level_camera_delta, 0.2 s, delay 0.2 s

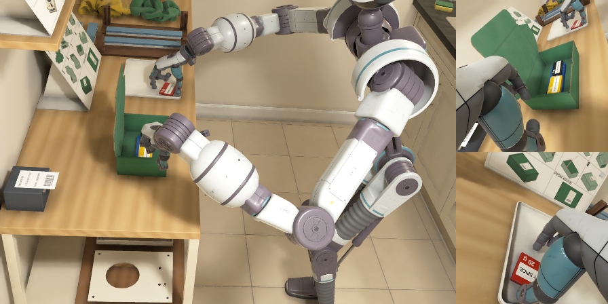R -116 1220 1960, -2 100 1, -98 -2 22, 48, tips 21 11 153, 21 105 154, 9 54 93. L -104 1093 1355, -9 99 15, 54 17 -83, 23, tips 24 -28 133, 25 -89 135, 9 -54 93. Base. Camera 1246, 7 61 79, 99 -11 0

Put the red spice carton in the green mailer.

R496500521500500500499t500500500i500500500m500500500 L500500500500500500501t500501501i500500500m500500500 B500500500
